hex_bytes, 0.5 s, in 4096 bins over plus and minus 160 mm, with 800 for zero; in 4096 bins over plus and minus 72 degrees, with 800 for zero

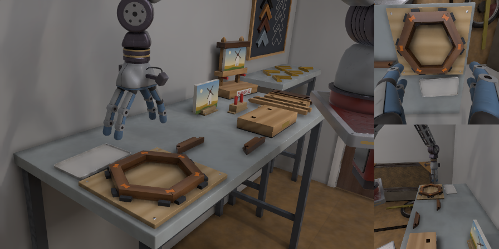R -106 281 750, 0 100 0, -61 0 -80, 126, tips 18 -74 146, 18 74 147, -18 74 147, -18 -74 147. Base. Camera 1252, 2 35 94, 100 -5 0

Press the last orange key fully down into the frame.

done
